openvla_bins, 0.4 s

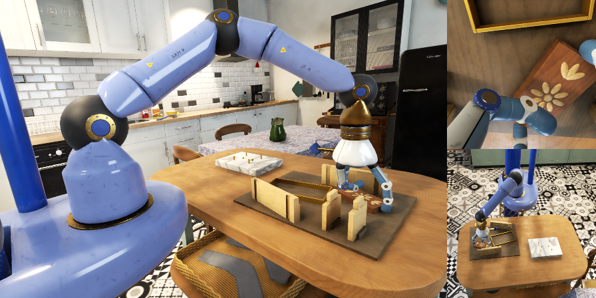R 310 119 572, 8 97 23, 95 -15 28, 92, tips 0 23 106, 62 33 148, -60 32 148. Base. Camera 299, -8 -97 -23

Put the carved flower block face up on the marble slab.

127 121 126 128 128 128 137 128 128 128 128 128 128 128 128 128 128 128 128
